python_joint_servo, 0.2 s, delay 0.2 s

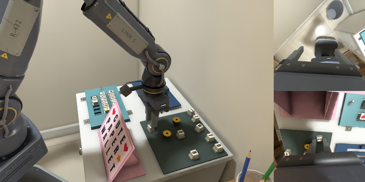R joints 13 26 -37 102 1 43 -10, 346 -493 771, -1 0 -100, 59 81 0, 23. L joints -28 7 -9 107 -19 73 26, 368 167 958, 0 0 -100, 0 -100 0, 110. Torso joints 398. Base. Camera -94 -667 1226, 72 37 -58, 46 -89 -1
right.servo_j([0.235, 0.445, -0.647, 1.773, 0.026, 0.754, -0.181])
right.gripper.move(0.023)
left.servo_j([-0.497, 0.126, -0.163, 1.869, -0.324, 1.282, 0.448])
left.gripper.move(0.110)
torso.move(0.398)
base.move(0.000, 0.000, 0.000)

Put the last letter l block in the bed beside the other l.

right.servo_j([0.249, 0.466, -0.637, 1.785, 0.038, 0.718, -0.188])
